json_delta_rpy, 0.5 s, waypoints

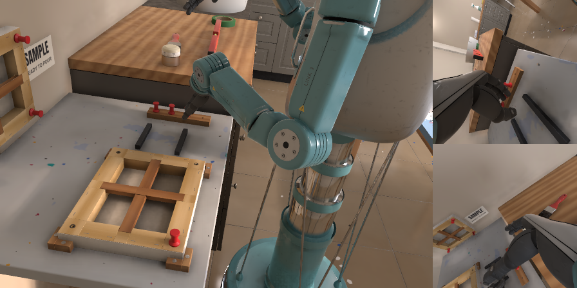R 460 -44 348, 7 87 -49, 86 -30 -41, 96, tips 15 -12 123, 21 106 124, 4 106 125. L 396 111 90, 46 10 -88, -21 98 0, 28, tips 16 -25 125, 24 -68 125, 7 -68 125. Base. Camera -25 917 579, 31 -78 -54, -90 -43 10

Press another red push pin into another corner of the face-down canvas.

{"right": {"position": {"x": 0.0, "y": -0.1, "z": -0.1}, "rotation": {"roll": 0.1, "pitch": 0.0, "yaw": 0.0}}, "left": {"position": {"x": 45.0, "y": -89.7, "z": -5.8}, "rotation": {"roll": 0.3, "pitch": -1.1, "yaw": -2.2}, "grip": 0.30, "thumb": {"thumb_x": 0.2, "thumb_y": 0.7, "thumb_z": 0.0}, "index": {"index_x": 0.0, "index_y": -0.1, "index_z": 0.0}, "middle": {"middle_x": 0.0, "middle_y": -0.1, "middle_z": 0.0}}, "base": {"forward": -0.1, "left": -0.5, "turn_left": 0.0}}
